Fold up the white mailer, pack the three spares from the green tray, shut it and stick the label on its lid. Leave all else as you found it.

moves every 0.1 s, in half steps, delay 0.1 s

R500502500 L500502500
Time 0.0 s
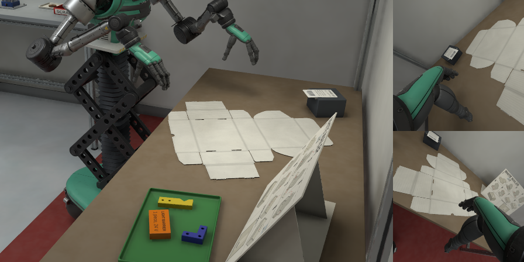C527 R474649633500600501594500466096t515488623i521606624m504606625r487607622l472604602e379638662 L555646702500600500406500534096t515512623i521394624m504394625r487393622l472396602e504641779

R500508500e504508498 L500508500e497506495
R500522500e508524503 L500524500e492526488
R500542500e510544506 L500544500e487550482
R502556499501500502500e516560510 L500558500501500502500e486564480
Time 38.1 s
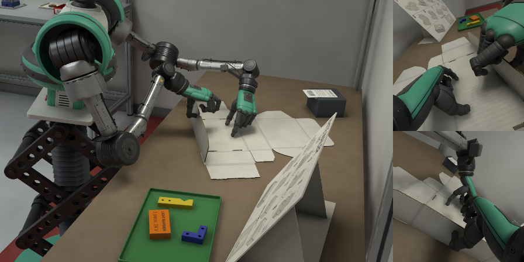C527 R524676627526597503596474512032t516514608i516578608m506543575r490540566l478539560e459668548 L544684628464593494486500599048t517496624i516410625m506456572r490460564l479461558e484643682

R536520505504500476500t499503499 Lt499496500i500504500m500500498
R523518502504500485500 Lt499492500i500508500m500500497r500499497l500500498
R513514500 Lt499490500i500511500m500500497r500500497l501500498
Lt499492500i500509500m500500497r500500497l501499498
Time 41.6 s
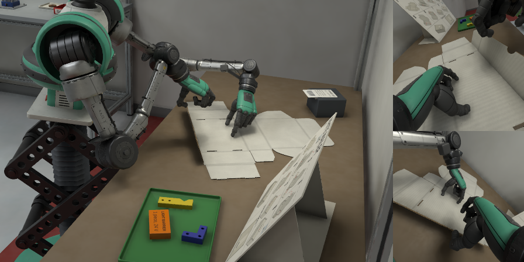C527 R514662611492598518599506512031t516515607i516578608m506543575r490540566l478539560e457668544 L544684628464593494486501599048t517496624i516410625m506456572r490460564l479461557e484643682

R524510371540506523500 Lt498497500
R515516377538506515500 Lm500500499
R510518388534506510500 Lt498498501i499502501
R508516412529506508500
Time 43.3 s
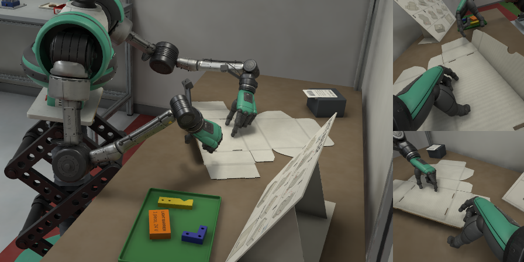C527 R518675573480580557598516512048t515504624i515590625m506543575r490540566l478539560e430671534 L544684628464593494486501599048t517496624i516410625m506456570r491459563l479461557e484643682

R530542503498500492500 Lm500500501r499500501l500500501
R551522509501500493500 Lt498498500i499502500
R569508513501500493500
R573506518501500493500 Ll501500500
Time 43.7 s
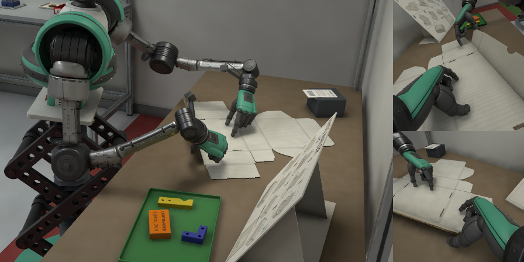C527 R525682574484581556599510513051t516502624i515591625m506543575r490540566l478539560e429672537 L544684628464593494486501599048t517496624i516410625m506456571r490459564l478461558e483643682

R568504529501500493500 Lr500500499
R560504544501502493500t499501501
R544502559501502493500e535498507 Lt498499501i499501501
R526504567e524498504 Lr500500501
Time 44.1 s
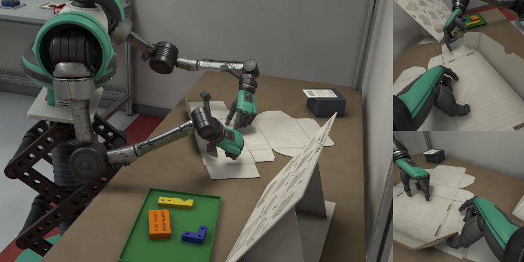C527 R537682580488581557599506513053t514500624i515591625m506543575r490540566l478539560e440671539 L544684628464593494486501599048t517496624i516410625m506456572r490459563l479461558e483643682

R510504571t501503501e514500511
R501504571t502502500e508500512
R497504557t503502500e507498496 Lt498498500i499502500
R500504540e506498495 Lt498497500r500500499
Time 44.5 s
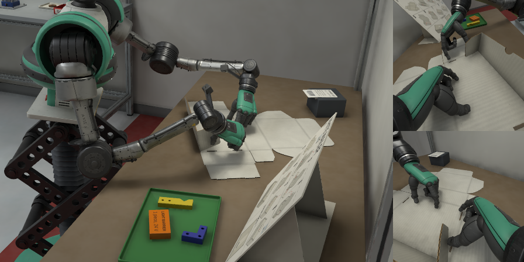C527 R539681594489582557599504513050t513502625i515591625m506543575r490540566l478539560e444671541 L544684628464593494486501599048t517496624i516410625m506456572r490459564l479461558e484643682

R501506520e504500498 Li499503500m500500499l500500499
Rt502500500
Rt502499500 Li499502501r500500499
R503504501 Lt498498500
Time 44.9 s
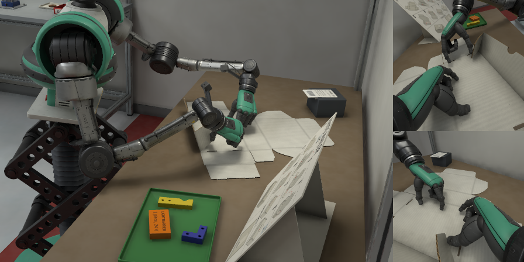C527 R538682598489582557599504513049t515503625i515591625m506543575r490540566l478539560e445671540 L544684628464593494486501599048t517496624i516410625m506456571r490459563l479461557e484643682

hold
Rt501499500
Rt501498500 Lt498497500i499503500
R503506501
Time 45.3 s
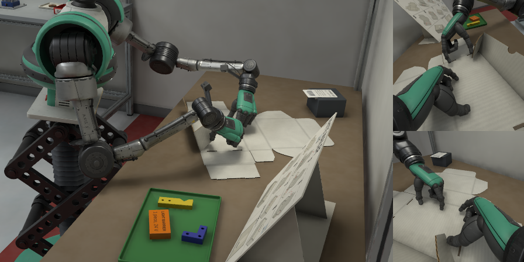C527 R538681598489582557599504513049t516503625i515591625m506543575r490540566l478539560e444671540 L544684628464593494486501599048t517496624i516410626m506456571r490459563l479461557e483643682

hold
Rt500499500 Lm500500499
Rt499499500
Lt498498501i499502501
Lm500500501
R502506495t499499499
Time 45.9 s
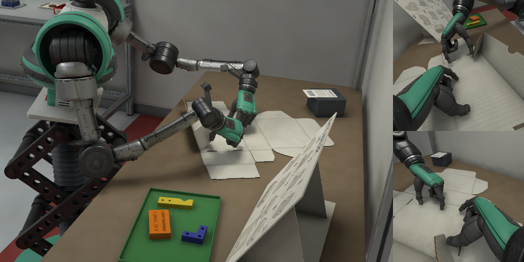C527 R538682598489582557599504513050t516502625i515591625m506543575r490540566l478539560e444671540 L544684628464593494486501599048t517496624i516410625m506456570r490459563l479461557e483643682

R498504483 Lt498498500r500500501
R496504469 Lt498497500i499503500
R496504455t500498500 Lt498496500i499504500m500500499r500500499
R500506451 Ll500499499
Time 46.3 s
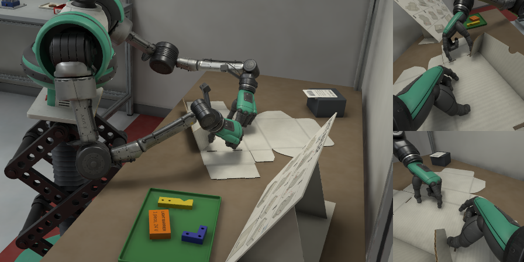C527 R537681594489582557599504513050t515502624i515591625m506543575r490540566l478539560e443671538 L544684628464593494486501599048t517496624i516410625m506456571r490459563l479461557e484643682

R506506453 Lm500500498
R510504457 Lt498497500i499503500m500500499
R511500454499500498500t500501500
R512494447496500497500 Lt498498500m500500501
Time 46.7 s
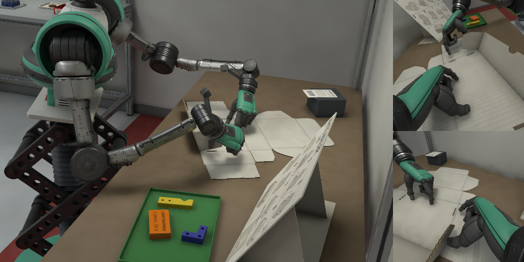C527 R537681584489582557599504513052t515500624i515591625m506543575r490540566l478539560e441670534 L544684628464593494486501599048t517496624i516410625m506456569r490459562l478460556e484643682

R513488436496500495500 Li499502501
R512488438496500495500 Lr500500501l501501501
R508492452498500496500 Lt498499500i499501501m500500501
R507496472499500498500 Lm500500502r500500502l501501502
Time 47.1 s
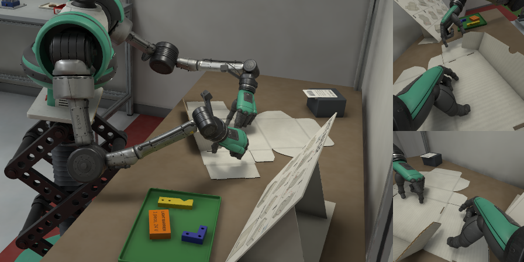C527 R539679572492583555599501513051t515501624i515591625m506543575r490540566l478539560e441668528 L544684628464593494486501599048t517496624i516410625m506456570r490459562l479460556e484643682

hold
R504504498 Lt498498500i499502500
hold
Ll500499499
Lm500500499r500500499
Rt500499500i501503500m500500503r500500501
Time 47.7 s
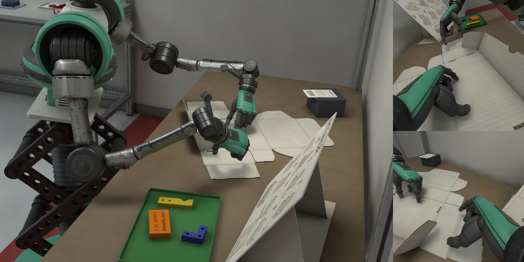C527 R539678570493583555599500513051t515501624i515591625m506543575r490540566l478539560e441667527 L544684628464593494486501599048t517496624i516410625m506456572r490459564l479461557e483643682

Rt500495500i503507500m499503520r500498512l501498505
Rt501490500i505511500m498524542r498512541l501500525
Rt501488499i505511499m498555545r497541554l497524545
Rm499553529r497565541l492559539
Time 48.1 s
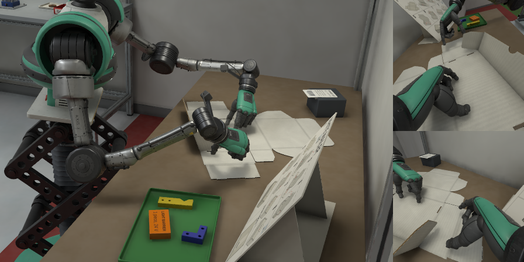C527 R539678570493583555599500513069t515494624i518601625m505554607r489542594l480536576e441667527 L544684628464593494486501599048t517496624i516410625m506456571r490459563l479460557e484643682

Rt500496499i502503499m500536508r499549517l492563517
Rm500518500r501525500l496539498
Rr501512498l500515494
R504502500498498501500t500503501i500497501m500496500r500503498l501494503 L493534504t498495500i499505501
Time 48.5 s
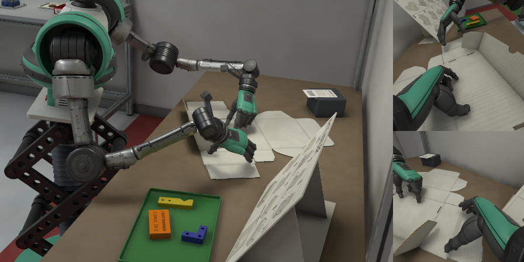C527 R539678570493583555599500513096t515488623i521604625m504604625r488600623l472599605e441667527 L544684628464593494486501599048t517496624i516410625m506456571r490459563l479460557e484643682

R504492500496496500500t500508502i500492501m500488500r500494499l501495502 L493522504507502505500t499484499i500516501
R504476503490490498500t500511501i500489500r500490499l500492504 L495504504t500472496i501528498m500500497r500499498l500500498
R503448505482480495500t500512501m500495500r500490500l500499501 L504484507509502505500t502467494i502537496r500500497
R498426510476470492500t500509500i500496498m500495500r500495500l500497501 L520464515509500505500t502478495m500500497r500500497l501499498
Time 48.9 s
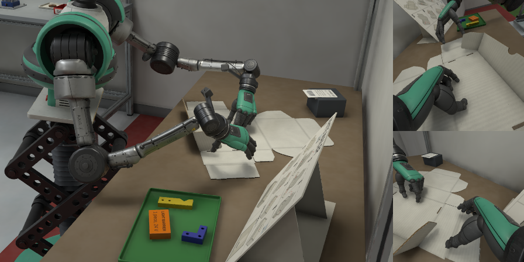C527 R540674570491586550599500517081t515497625i521593627m504594625r488595621l472594607e443667525 L544684628462593496487499599020t516476622i517426625m506456569r490459562l478460556e484643682

R492422529471456485500t500503500i500500499r500496500 L552446530507494501500t501490497i501511497m500500497r500500497l501499498
R488446539475456485500i500499500m500499500 L561454535504492500500t497532504i497468503m500500499r500500499l501500500
R492478529485474492500t500508500i500494500m500498500 L541474525t497531500i497472494m500500507r500501506l500502505
Rt500502500i500498500m500499500 L512496507t499520491i499483485
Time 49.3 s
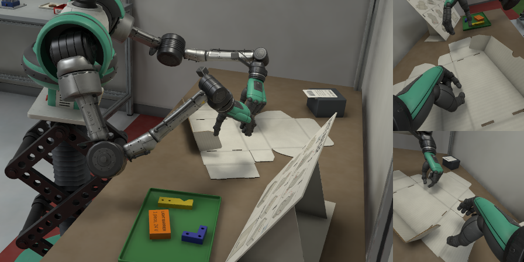C527 R539661575488594531590497543074t515502625i521591625m504591625r488590621l473588609e455660521 L553674634461592498483495598019t516476622i516428625m506456567r490459560l479460554e490634680

Rt500505500i500496500m500497500l499504499 Lt501496489i500503491
R497502499500500500500t500497500i500502500m500501500 L500500500500500500500t500487496i501511498m500500499r500499499l500499499
R497500504499498498500m500501500 L503500501500498500500t499500495i500500496m500500501r500500501l500500501
R486492540488470488500m500501500 L524496522506468495500t500504495m500500501r500500501l500500501
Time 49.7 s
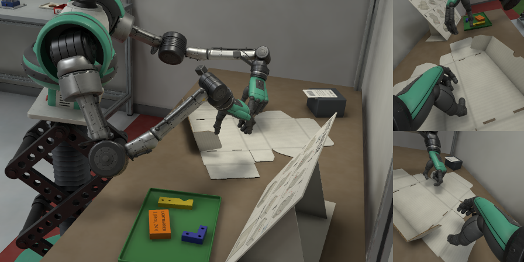C527 R538661575488595530590497544068t515506625i521588625m504589625r488590621l472591608e456660521 L554674634461592498483495598023t516479613i516427614m506456573r490460565l479461558e491632679

R471482587475436477500 L553494550514430487500t500506495
R460478615469418468500 L566494566519406484500t500502497
R460484618471416468500 L560502564522400485500t500500499
R458496614473418468500 L553508559522398487500
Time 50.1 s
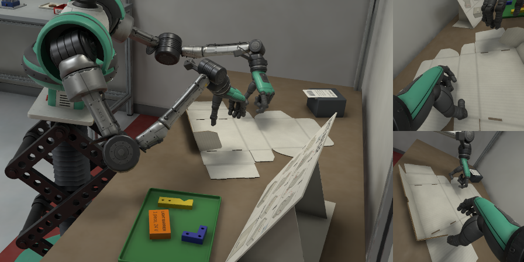C527 R533657591495599511564495577071t515504625i521590625m504590625r488590621l472592608e464657523 L564672643471595492440489579031t516485607i516422608m506456574r490460566l478461560e487636687

R459506611477418471500 L550510553524400486500
R457524608483420475500e541494558 L552510552524400486500
R458544605490422480500 L554510551524400486500
R465568588497438488500 L570520553522408487500
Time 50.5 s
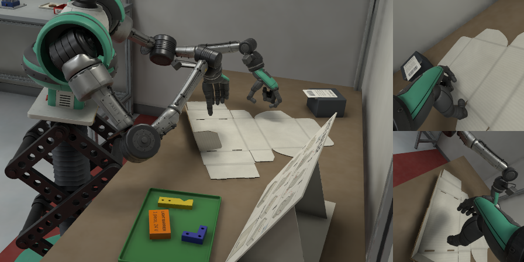C527 R526660613512599497512501599071t515504625i521590625m504590625r488590621l472592608e475654532 L575674654485599492403487520030t516484607i516422608m506456574r490460566l478461560e481639695

R477586562499460494500 L590530547519422489500
R488592535501480497500 L593540535514450493500
R495586518 L581544520
R500570509 L554542511
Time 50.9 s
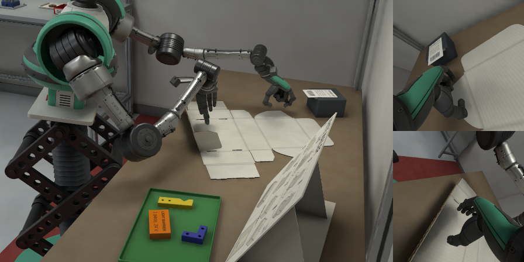C527 R522675624517598500486503599071t515504625i521590625m504590625r488590621l472592608e475656538 L592680663492600497404492474030t516484607i516422608m506456575r490460566l478461560e488635684

R498550505 L527538505
R498530501 L507530501
hold
hold
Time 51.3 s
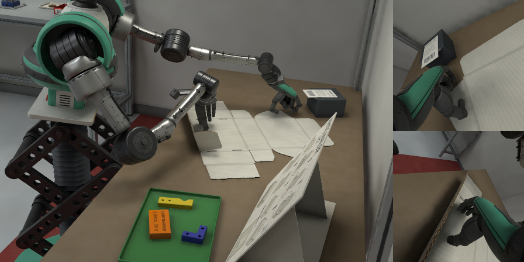C527 R521684625517598500486502599071t515504625i521590625m504590625r488590621l472592608e471659538 L597686663493600498404493473030t516484607i516422608m506456575r490460566l478461560e493628674

R500502500
hold
L501502502500498500500
hold
R498500501 L500502500
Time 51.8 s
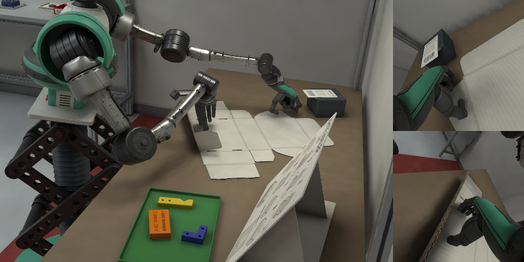C527 R521684625517598500486502599071t515504625i521590625m504590625r488590621l472592608e471659538 L597687664493600498404493473030t516484607i516422608m506456574r490460566l478461560e493629674

R496498500
hold
hold
hold
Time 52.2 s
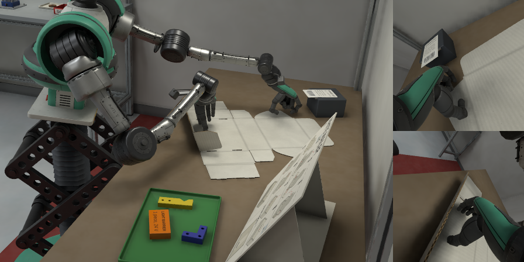C527 R521684625517598500487502599071t515504625i521590625m504590625r488590621l472592608e471659538 L597687664493600498404493473030t516484607i516422608m506456575r490460566l478461560e493629674

R500506500
R500512500
R500516500
R500516500
R500516500
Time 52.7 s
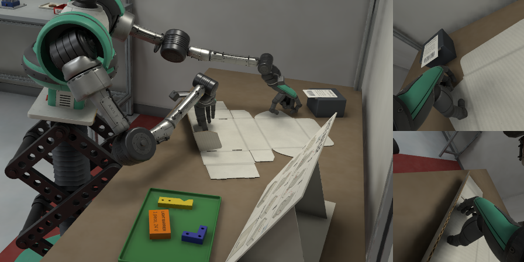C527 R521685625517598500486502599071t515504625i521589625m504590625r488590621l472592608e470659538 L597687664493600498404493472030t516484607i516422608m506456575r490460566l478461560e493629674

R500522500500500500500
R500526500
R502530499
R502530499i501503501
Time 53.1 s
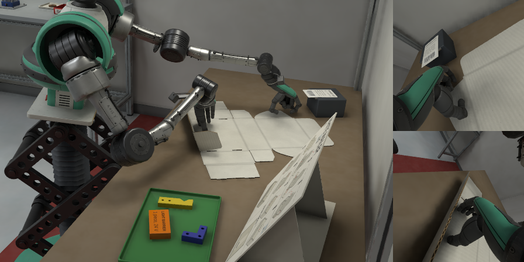C527 R521686626518598503486499599070t515504625i520588625m504590625r488590621l472592608e470660537 L597686663493600498404493473030t516484607i516422608m506456575r490460566l478461560e493629674

R503532496i502503501
R503534496i502504501
Rt500501499
Ri502505500
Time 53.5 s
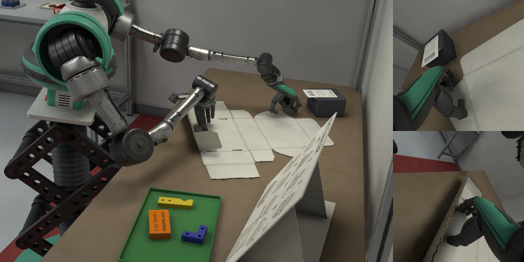C527 R521686626518598504486499599070t515504625i520587625m504590625r488590621l472592608e469660537 L596686663493600498404493473030t516484607i516422608m506456574r490460566l478461560e493629674

hold
Ri502506500
Rt499500500
L505508502
R502536499t499500501i503506500 L505510502
Ri503507500 L504512500
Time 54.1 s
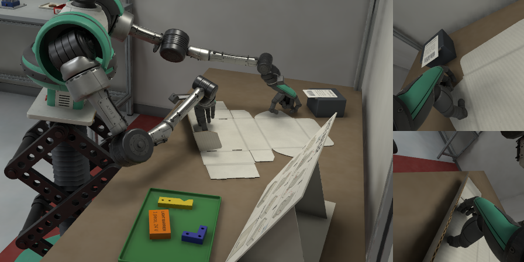C527 R521686625518598504486498599070t515504624i520588625m504590625r488590621l472592608e469660537 L597686663493600498404493472030t516484607i516422608m506456575r490460566l478461560e493629674

L503512501
Ri503508500 L503512501
L505512502
L505512502
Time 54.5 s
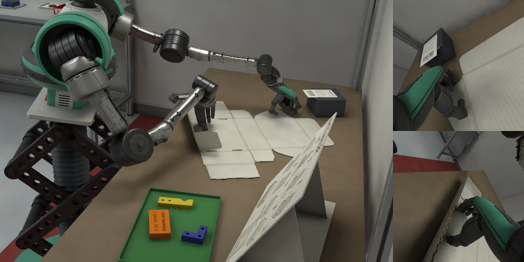C527 R521686625518598504487499599070t515504625i521588625m504590625r488590621l472592608e469660537 L596688663493600498404493472030t516484607i516422608m506456575r490460566l478461560e493629673

Ri503509500 L505512502
Rt498500500 L504512503
Ri503509500 L504512503
Ri503510500 L505512502
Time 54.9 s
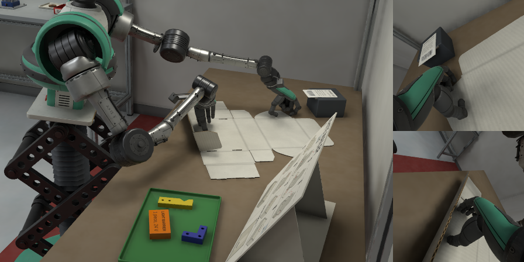C527 R521686625518598504487499599070t516504625i521588625m504590625r488590621l472592608e469660537 L597689663493600498404493472030t516484607i516422608m506456575r490460566l478461560e494628672

R500536500 L504514503
L504506503i500499500
R500536500i503510499 L504506503
Ri503511499
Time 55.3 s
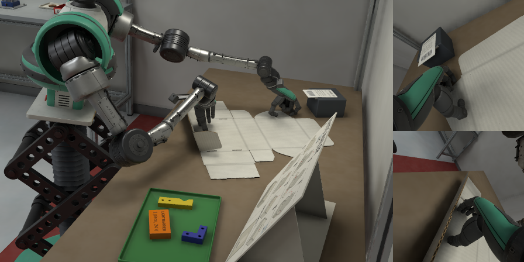C527 R521686625518598504486498599070t514504625i521588626m504590625r488590621l472592608e469660537 L597689663494600498404493473030t516484607i516422607m506456574r490460566l478461560e494628672

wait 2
Li500500501
Rt500499499i503511498
L501506502
Ri503512498 L496508502
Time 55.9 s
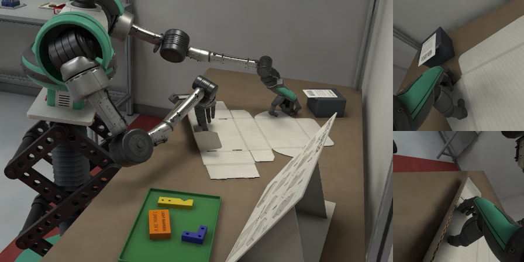C527 R521686625518598504486498599070t514504624i521589626m504590625r488590621l472592608e469660537 L597689663494600498404493472030t516484607i516422608m506456574r490460566l478461560e494628672

Rt500499500 L494508501
L496508500
Rt500498501 L496508502
L496508500
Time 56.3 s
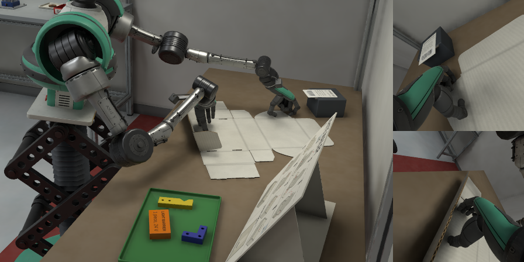C527 R521686625518598504486498599070t514504624i521589625m504590625r488590621l472592608e469660537 L595689663494600498404494472031t516484607i516421608m506456574r490460566l478461560e492631675

L504506503
L506508504
Li500503499
Ri503512499 L503508501
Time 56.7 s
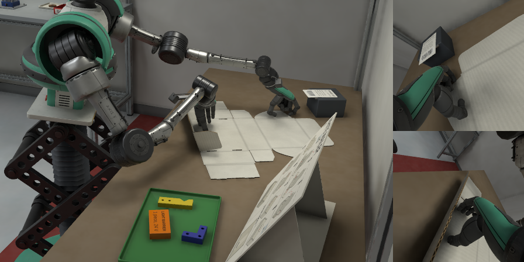C527 R521686625518598503487499599070t514505625i521589625m504590625r488590621l472592608e469660537 L595689663494600498404493472031t516484607i516421608m506456574r490460566l478461560e492631675

Rt501497500 Li500502499
Li500502500
hold
L503508501i500503500
Rt501497499i503513499 L500512500500502500500
L497512499
L495512498
L495512498
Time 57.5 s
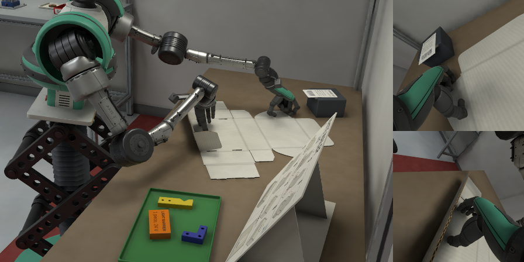C527 R521686625518598504486499599072t515503624i521589625m504590625r488590621l472592608e469660537 L595689663494600498404494473031t516484607i516420607m506456575r490460566l478461560e492632676

Li500505500
L499510498i500507500
Ri502513499 L499508498
Rt501499501 L499502498i501508500
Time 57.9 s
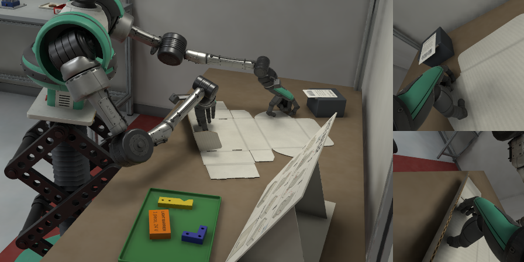C527 R521686625518598504486498599072t515503624i521589625m504590625r488590621l472592608e469660537 L594689663494600499404494473032t516484607i515418608m506456574r490460566l478461560e491633676

L499496498500500500500i501509499
Rt501500501 L499488498501502497500i501510499
L497480499500502496500i501510498
Rt500506500i500502500m500498500 L495474498500500496500i501511498
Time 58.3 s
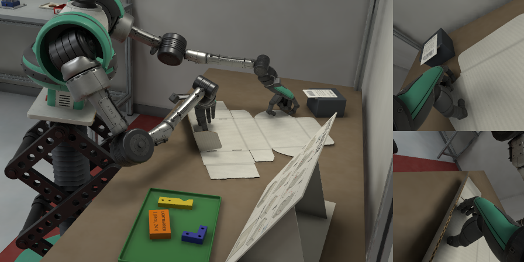C527 R521686625518598504486499599074t515502625i521592626m504590625r488590621l472592608e469660537 L594687663495600499404495473032t516484607i515418609m506456575r490460566l478461560e491633678

Rt500514500i500495501m500496500 L492470497500500496500i502512497
Rt501524499i500489501m500494500 L487466495502500495500
Rt501524498i500489500m500495499 L482464495501502493500i502513496
Rt502517499m500498500 L477462494501502493500
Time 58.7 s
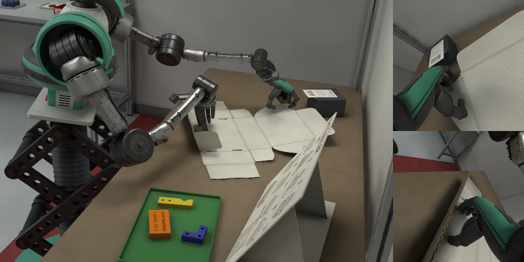C527 R521686625518598504486499599067t514507625i521591626m504586625r488590621l472592608e469660537 L593680663499600500404499473032t516484607i515417609m506456575r490460566l478461560e489635682

Rt502504500i500492500m500502500 L472464493501502493500i502515495
Rt502494501i500495500m500503500 L468466493504500494500i502516495
Rt502492501i501497500m500503500 L465472493502500495500i503518494
Rt502490501i501498500m500503500 L464478491500500496500i503519494
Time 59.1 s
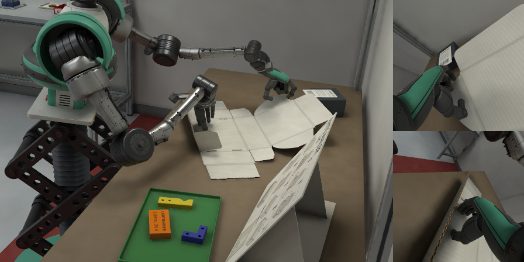C527 R521686626518598504486499599053t513519624i520588625m504586625r488590621l472592608e470660537 L589670663506600502404507473033t516484607i515416608m506456574r490460566l478461560e485638689

Rt502489501i501499501 L469484491501502497500
Rt502489501i501500501 L473492491502502499500i502516496
Rt502488501i501501501m500501500 L478500491502502499500
L484508490i502513498
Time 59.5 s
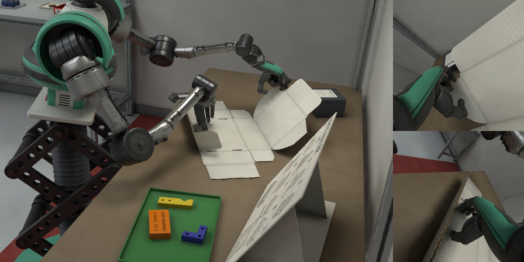C527 R521686627518598504486499599056t513517624i520587625m504588625r488590621l472592608e470660538 L584664663511599503404511473030t516484607i516423605m506456575r490460566l478461560e482640693

Rt502489500
Rt502489500 Li501511499
Ri501502500
Li501511500
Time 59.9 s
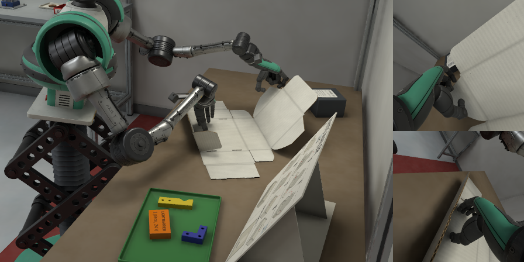C527 R521686626518598504486499599062t513512624i520588625m504589625r488590621l472592608e469660537 L582662662513599503405513473029t516484607i516424605m506456575r490460566l478461560e481640694

Li501511500
Li500498502
Lt501503505i500495508m500500506r500500502
Lt503510513i499487514m499492527r499501518l501503507
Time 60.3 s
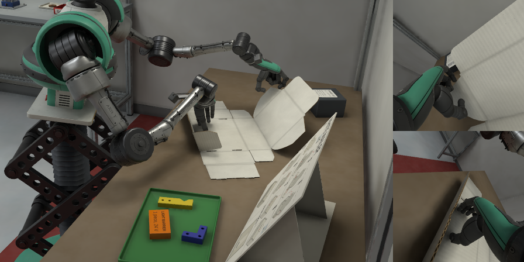C527 R521686626518598503486499599062t513512624i520589625m504589625r488590621l472592608e470660537 L582663662512599503405513473031t516484607i516421608m506456575r490460566l478461560e481641694

Lt499519516i502483514m498465546r498483545l500497530
Lt498523511i503486508m498442542r497447552l497469547
Lt500517504i505490503m499447523r498434535l493435534
Lt499509500i503497501r500457512l494443514
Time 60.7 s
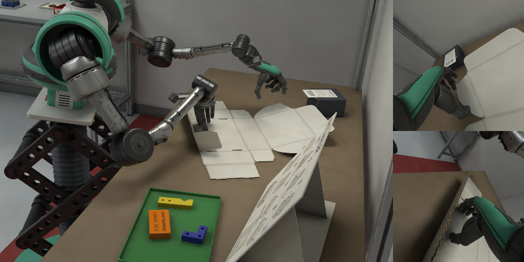C527 R521686626518598503486499599062t513512624i520589625m504589625r488590621l472592608e470660537 L581664661511599503404511474075t516503624i517398624m504427621r488445611l479458591e480641694

Lt499504499i503499500m500488499r500482499l495468497
Lr500492498l499489496
L504502500499500503500
L510494502497498508500m500499500l499496498
